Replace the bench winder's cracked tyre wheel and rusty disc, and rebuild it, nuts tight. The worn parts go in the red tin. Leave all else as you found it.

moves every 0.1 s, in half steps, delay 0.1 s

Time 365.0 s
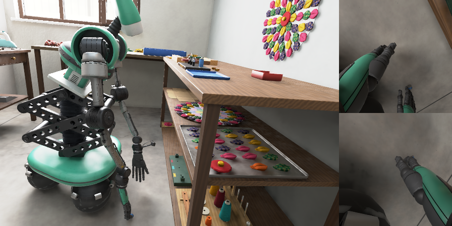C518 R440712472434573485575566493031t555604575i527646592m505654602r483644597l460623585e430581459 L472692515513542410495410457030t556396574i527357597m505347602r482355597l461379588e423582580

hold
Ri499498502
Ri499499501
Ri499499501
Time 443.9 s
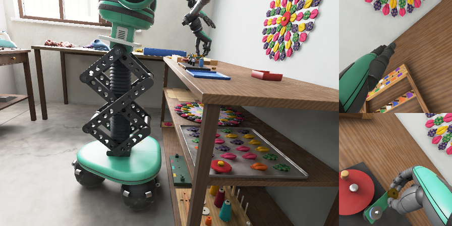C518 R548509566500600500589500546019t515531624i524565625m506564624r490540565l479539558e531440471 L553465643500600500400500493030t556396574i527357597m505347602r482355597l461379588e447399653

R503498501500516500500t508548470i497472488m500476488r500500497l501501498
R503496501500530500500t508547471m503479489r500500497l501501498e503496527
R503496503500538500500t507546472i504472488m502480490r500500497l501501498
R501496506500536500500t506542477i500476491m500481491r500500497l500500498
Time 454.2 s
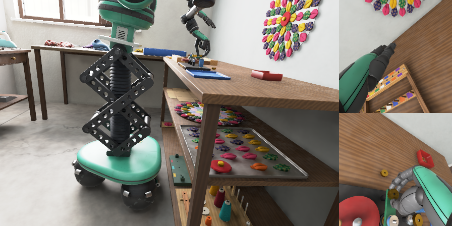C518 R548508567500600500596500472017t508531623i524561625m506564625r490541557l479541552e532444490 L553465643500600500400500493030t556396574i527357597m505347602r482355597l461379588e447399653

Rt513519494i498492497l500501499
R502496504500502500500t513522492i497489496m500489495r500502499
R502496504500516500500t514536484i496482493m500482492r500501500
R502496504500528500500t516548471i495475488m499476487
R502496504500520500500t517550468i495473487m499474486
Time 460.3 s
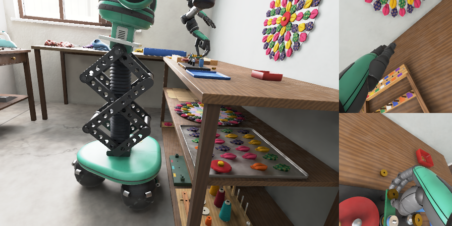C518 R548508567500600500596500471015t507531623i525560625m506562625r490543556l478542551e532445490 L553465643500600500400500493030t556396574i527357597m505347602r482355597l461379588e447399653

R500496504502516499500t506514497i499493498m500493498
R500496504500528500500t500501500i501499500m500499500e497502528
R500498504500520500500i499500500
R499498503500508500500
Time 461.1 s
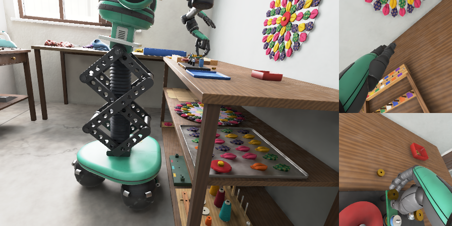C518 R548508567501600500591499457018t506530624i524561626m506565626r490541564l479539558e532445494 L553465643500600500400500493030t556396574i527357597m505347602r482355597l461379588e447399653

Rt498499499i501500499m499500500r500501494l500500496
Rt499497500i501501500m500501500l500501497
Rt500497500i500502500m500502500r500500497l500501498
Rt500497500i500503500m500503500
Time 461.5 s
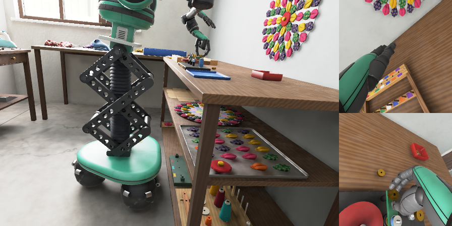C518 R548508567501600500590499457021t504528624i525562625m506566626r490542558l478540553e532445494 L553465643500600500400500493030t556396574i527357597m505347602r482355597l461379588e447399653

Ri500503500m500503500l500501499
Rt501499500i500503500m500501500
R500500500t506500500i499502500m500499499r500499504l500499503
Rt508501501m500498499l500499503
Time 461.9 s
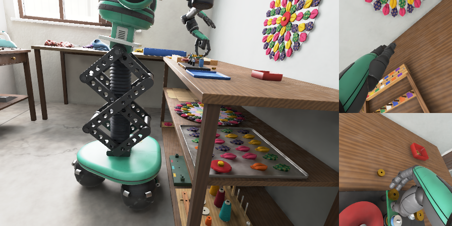C518 R548508567500600500590500457027t505525624i525565626m506569626r490542557l478541552e532446494 L553465643500600500400500493030t556396574i527357597m505347602r482355597l461379588e447399653

Rt508501501
Rr500500502l501498503
Rt503501500r500500502l501498503
R499500498500494500500t502498500i499503500m500502500
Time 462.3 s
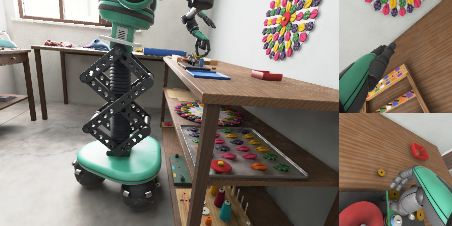C518 R548508567500600500590500457025t513526625i524566625m506567625r490541562l479539556e532446494 L553465643500600500400500493030t556396574i527357597m505347602r482355597l461379588e447399653

R498502496500466500500r500500502l500500502
R498502496500436500500r500500502
R498500496500422500500i500501500e505476430
R498500496500420500500r500500502l500501501
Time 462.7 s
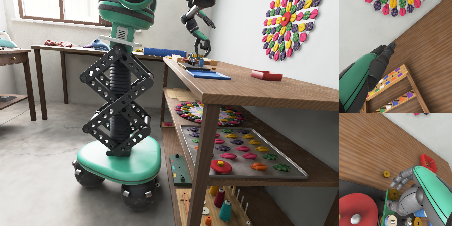C518 R548509567500600500599500488029t515525625i523569625m506569625r490541564l479538558e532444488 L553465643500600500400500493030t556396574i527357597m505347602r482355597l461379588e447399653

R499498498500418500500
R499498498502424499500t500504500i500497500m500497500r500499501e493486433
R499498498502454499500t500506500i500495500m500495500
R500498500502484499500i500495500
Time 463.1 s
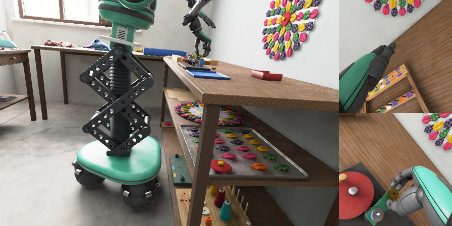C518 R548508566500600500590500543027t515526625i523568626m506568625r491540566l478539559e532440473 L553465643500600500400500493030t556396574i527357597m505347602r482355597l461379588e447399653

Rt500501500i500495500m501495500
Rt501511497i500495499m500495498
Rt503532487i498486495m500486493r500500498l501500498
R500500500500502500500t506547474i497478490m499479488r500500497
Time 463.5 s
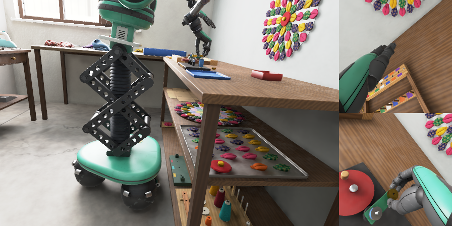C518 R548508567500600500589499546020t515528625i524563626m506564625r491540566l478539559e531440471 L553465643500600500400500493030t556396574i527357597m505347602r482355597l461379588e447399653

R500500500500514500500l501500497
R501498502500528500500t506545475m498478489r500500497
R500496504500532500500t505543477i495481492r500500497l500500498
R500496504500532500500t505539481i495484494m495480491l500500498
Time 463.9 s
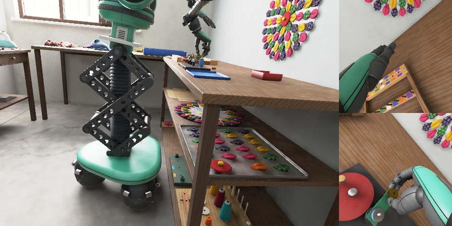C518 R548509566500600500594500533017t515531624i526561624m511565625r491540562l479539556e532441473 L553465643500600500400500493030t556396574i527357597m505347602r482355597l461379588e447399653

R500496504500534500500t506533485i496487495m494483492r499500497l500500498e504500533
R502496504500532500500t508528489i497490497m496485494l500501498
R503496501500520500500t511524492i498493498m498487495r500501497l500501498
R502496499500508500500t512522493i498495498m499488495l500501498
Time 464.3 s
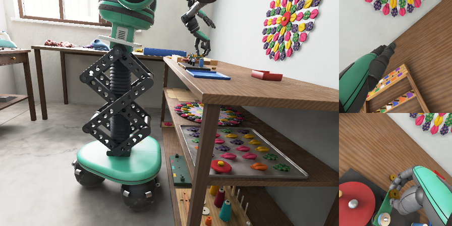C518 R548508567500600500599500511017t510531624i524560625m507566626r490540559l479540554e532441480 L553465643500600500400500493030t556396574i527357597m505347602r482355597l461379588e447399653

Rt512520493i498496498r500501498l500501498
Rt512520494r500501499
R500496500500504500500t511524491i498493497m499485494l500501499
R502496499500516500500t511532487i498488496m499481492r499501499
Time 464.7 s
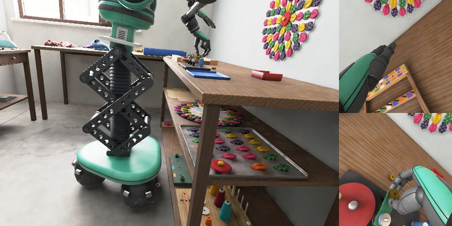C518 R548508567500600500600500510019t513530624i524561625m506566626r490541557l478541551e533442481 L553465643500600500400500493030t556396574i527357597m505347602r482355597l461379588e447399653

R502498499500528500500t511535484i498486495m499480491r499501499
R502498499500522500500t511537482m499479490r499501499
Rt512536483r500501499
Rt513535484m499480491
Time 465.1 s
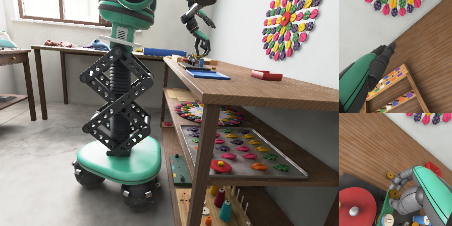C518 R548508567500600500600500496017t512531624i525560624m506565625r490542556l478542551e533443484 L553465643500600500400500493030t556396574i527357597m505347602r482355597l461379588e447399653

Rt514533485i496488495m499481491
R502496499500504500500t514530487i496490496m499482492r500501500
R503498501500518500500t514528489i497491497m499484493
R502498499500530500500t514527490i497491497
R502498499500522500500t514527490e498498520
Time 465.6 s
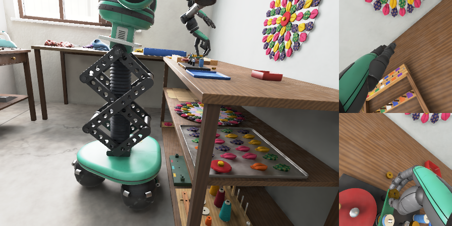C518 R548508567500600500600500491018t512531624i524561625m506565625r490543556l478542551e532443486 L553465643500600500400500493030t556396574i527357597m505347602r482355597l461379588e447399653

R502498499t514526490m499485493
Rt515526490i498492497
hold
R498498496500504500500t499524490i498489496m501481491
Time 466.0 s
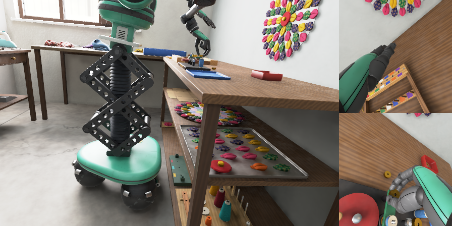C518 R548508568500600500598500483012t524536623i523559624m505565625r490543556l478542551e532443488 L553465643500600500400500493030t556396574i527357597m505347602r482355597l461379588e447399653

R496498495500516500500t491513494i498490496m501485494
R492498497500530500500t491510496
R492498497498536501500t490508496i499492497m500488495
R492498497499534503500t490504499i499494498m500490496
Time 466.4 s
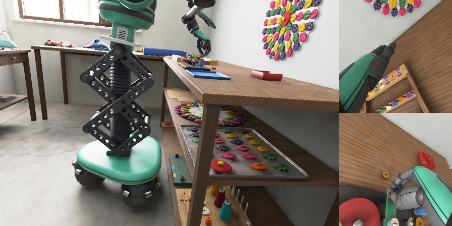C518 R549508568501600501596499471000t528549618i523557624m506562625r490543556l478542551e532444491 L554465643500600500400500493030t556396574i527357597m505347602r482355597l461379588e447399653

R491500495499522503500t490499501i500497499m500492497
Rt490495502i500499500m499494498
Rt490492503i501500500m499495498
Rt489490504i500501501m499496499
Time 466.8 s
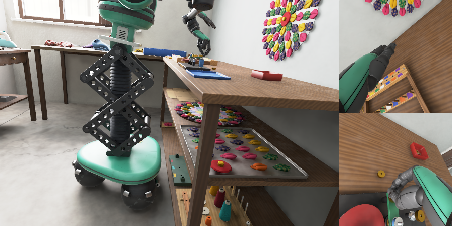C518 R550508568500600501589500455000t527549619i523558624m507563625r490543556l478542551e531446494 L554465643500600500400500493030t556396574i527357597m505347602r482355597l461379588e447399653

R489500496t490489504i500501500m500497498r500500501
R489494496t490488504i500502500m500498499r500499502l500499501
R488486497t490484505i501503500m500500499r500498506l501498505
R489478496t489483505i501505501m500502500r500498508l500499505
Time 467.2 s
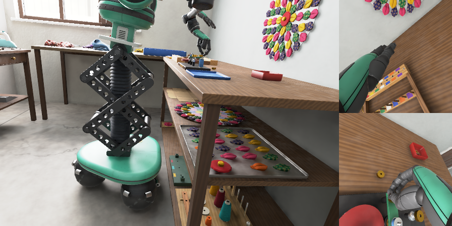C518 R550507568500600500589500455001t526545620i523560624m506563625r490542557l478541552e531446494 L554465643499600500400499493030t556396574i527357597m505347602r482355597l461379588e447399653

R492478497t490485504r500499504l500499504
R497482499500500500500t496489501i500507501m500507501r500500502
R499490503t499493500r500500502l500500502
R501496502i500504500m500504500r500499503l501500502
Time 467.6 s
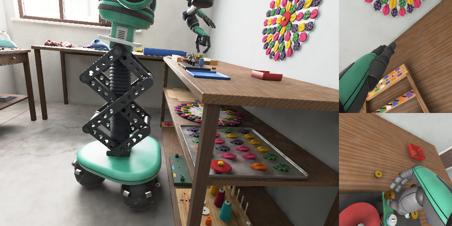C518 R548503567500600500589500455025t515527624i524567626m506567625r490541563l478540556e532444494 L553465643500600500400500493030t556396574i527357597m505347602r482355597l461379588e447399653

Rr500500502
Rr500500501l501500501
Rl500500501
R499500498500496500500
R498506496500472500500l500499501e504486474
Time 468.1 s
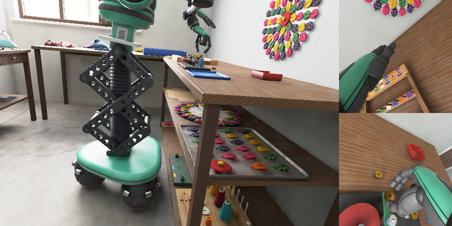C518 R548503567500600500589500455030t515524624i524569626m506569625r490541566l479540559e532444494 L553465643500600500400500493030t556396574i527357597m505347602r482355597l461379588e447399653

R498510494500446500500
R498516494500434500500
R499518498501436497500
R500520500502460499500
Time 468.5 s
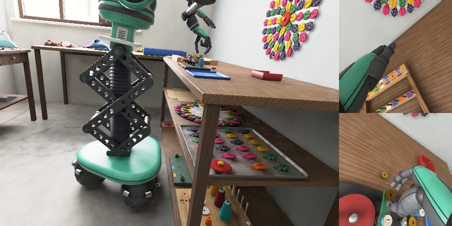C518 R548505567500600500599500487030t515524624i524569626m506569625r490541566l478539560e532442486 L553465643500600500400500493030t556396574i527357597m505347602r482355597l461379588e447399653

R500518500t500502500i500497500m500497500
Rt500508500i500494500m500495500
R500502500t500510500m500495500
Rt500504500i500494500m500495500
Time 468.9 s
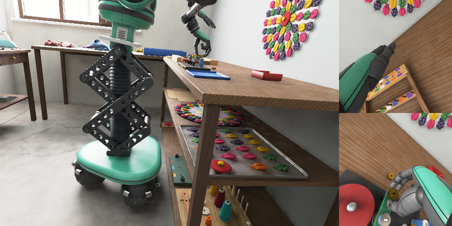C518 R548509567500600500600500505025t515526624i524566626m506567625r490541566l478539560e532443481 L553465643500600500400500493030t556396574i527357597m505347602r482355597l461379588e447399653

Rt501509497i499494498m500495498
R500500500t504530488i497484494m499485493r500500498l501501498
Rt507547473i496475488m499477487r500500497
Rt508550468i496473487m499475486l501500497
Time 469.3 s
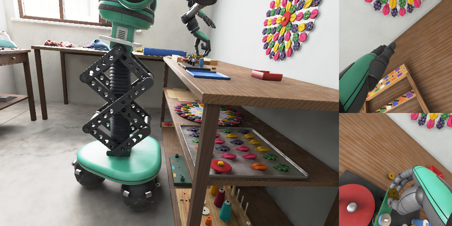C518 R548509567500600500600500505018t515530624i524563625m506564625r490541565l479539559e532443481 L553465643500600500400500493030t556396574i527357597m505347602r482355597l461379588e447399653

R500498500499502498500t508550468i494474488m499474486r500500497l500500498
R503496501499514498500r500500497l500500498e500494515
R504496498500528500500m500473485l500500498
R504496498500534500500t510546471i496476489m499474486r500500497l501501498
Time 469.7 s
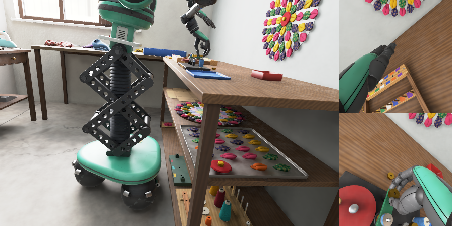C518 R548509567500600500600500498016t512532623i524561625m506565625r490541561l479540556e532443483 L553465643500600500400500493030t556396574i527357597m505347602r482355597l461379588e447399653

R504496498500536500500t511543476i496479491m499477488l501501498
R504496498498536501500t513539480i497482493m500478490r500501497l500501498
R503496497498534501500t515537482i498484494m499479490l500500498
R502496499500522500500t515535484i496487495m496480491r500501498l500500498
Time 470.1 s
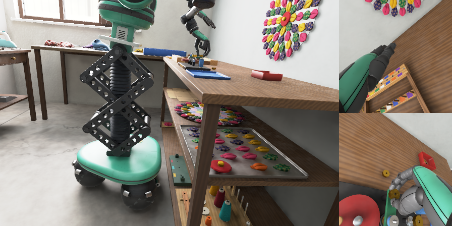C518 R548509568500600500596500473016t508532623i525559624m509566626r490541558l479541553e532445489 L553465643500600500400500493030t556396574i527357597m505347602r482355597l461379588e447399653

Rt516531487i497489496m497481492r499501498l500501498
Rt517529489i497491497m498483493
R502496495t518528489i497492497m500482492r499501499
R502496495500504500500t519528489r500501499
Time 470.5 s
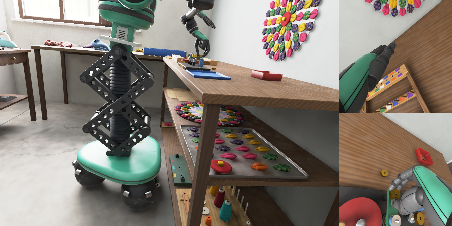C518 R548508568500600500595500468016t507531623i525558625m505566626r490542556l478542551e532446492 L553465643500600500400500493030t556396574i527357597m505347602r482355597l461379588e447399653

R502496495500518500500e498496512
R502496495500530500500t519530487i497490496m500481491
R503496497500524500500t519531486i497489495
Rt520532486m499480491
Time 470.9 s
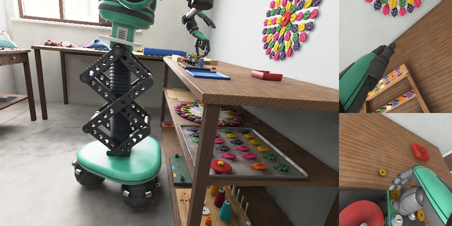C518 R548508568500600500590500457016t509531624i525558625m507566626r490543556l478542551e532446494 L553465643500600500400500493030t556396574i527357597m505347602r482355597l461379588e447399653

Rt508530486i497489496m498478490
Rt493522488i497487494m499480490
Rt496516491
R489488500t494507497i499491496m501490495r500499502l500499501
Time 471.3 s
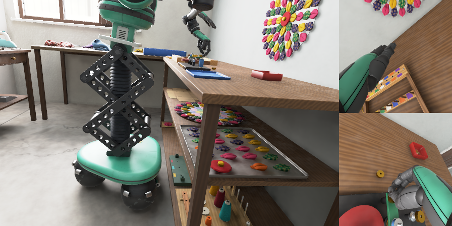C518 R550508567501600500589500455000t527552617i523556624m505558623r490543556l478542551e531446494 L554465643499600500400499494030t556396574i527357597m505347602r482355597l461379588e447399653

R487482501t491491504i500501500m500499499r500498506l501498505
R488474503t489479508i501507502m500505502r500497507l501498507
R493474503t489480507i501506502r500499507l501499506
R496480502t493480504i501509501m500509501
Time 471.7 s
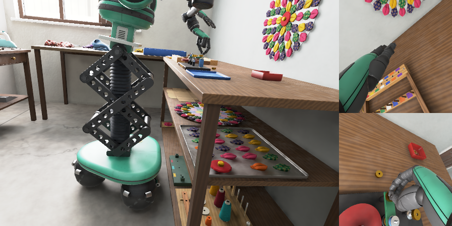C518 R549505567500600500589500455006t519540622i523560625m506561624r490540562l479539556e532445494 L553465643500600500400500493030t556396574i527357597m505347602r482355597l461379588e447399653

R500490500t498488501i500507500r500500502l500500502
Rr500500502
Rt500497500i500503500
R500498500l500500501
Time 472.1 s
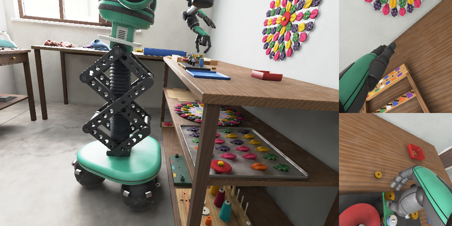C518 R549503567500600500589500455029t515525624i524568625m506569625r490540565l479539559e532444494 L553465643500600500400500493030t556396574i527357597m505347602r482355597l461379588e447399653

hold
R498498501500494500500
R497498497500464500500
R498498494500432500500e507478440
R499498494500418500500
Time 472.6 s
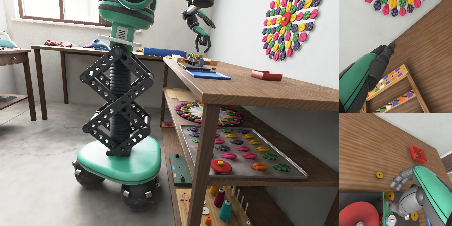C518 R548503567500600500594500465030t515524624i524569625m506569625r490540566l479539560e532444491 L553465643500600500400500493030t556396574i527357597m505347602r482355597l461379588e447399653

R498500496500414500500
R499498498502414499500e494486422
R499500498502420499500
R500504500502450499500
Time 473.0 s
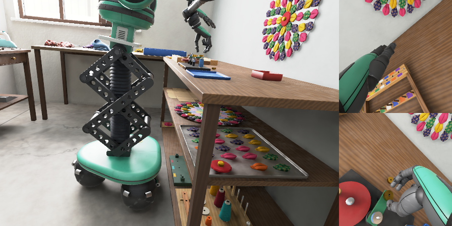C518 R548503567500600500596500527030t515524624i524569625m506569625r490540566l479539560e532440475 L553465643500600500400500493030t556396574i527357597m505347602r482355597l461379588e447399653

R500512500500482500500
R500518500
R500520500
R500520500
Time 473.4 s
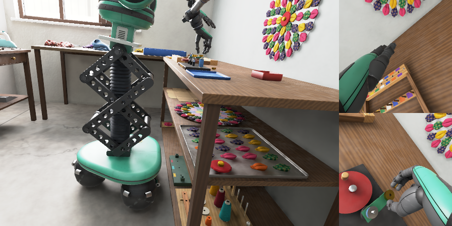C518 R548505566500600500587500549030t515524624i524569625m506569625r490540566l479539560e531440470 L553465643500600500400500493030t556396574i527357597m505347602r482355597l461379588e447399653

R500518500t500502500i500497500m500498500
Rt500505500i500495500m500495500
hold
R500500500t500504500i500495500m500495500
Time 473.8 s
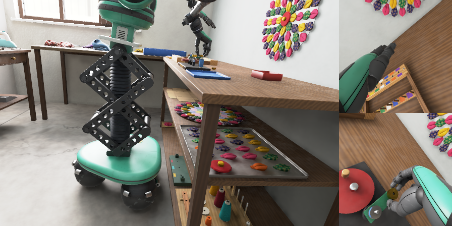C518 R548509566500600500588500548026t515526624i524567625m506567625r490540566l479539560e531443470 L553465643500600500400500493030t556396574i527357597m505347602r482355597l461379588e447399653

R500500500t501508498i499496499m500496499
Rt503530489i498486495m500487494r500500497l500500498
Rt506546475i496477490m499479488l501500497
Rt507549471i496475489m499477487r500500497
R500498500500502500500i496474489m499477488r500500497l501501497
